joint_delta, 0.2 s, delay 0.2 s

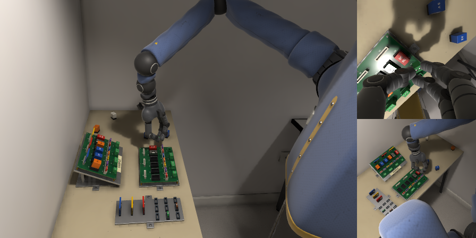R joints 112 30 -131 106 -70 17 -88, 693 -243 86, -18 -16 -97, -36 -91 22, 0, tips 0 -12 176, 15 16 178, -15 2 174. Torso joints 704. Base. Camera 312 745 748, 25 -84 -47, -94 -32 7

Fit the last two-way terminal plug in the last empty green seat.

R500480478554492492392500t500510496i500484494m500498499 B500500500
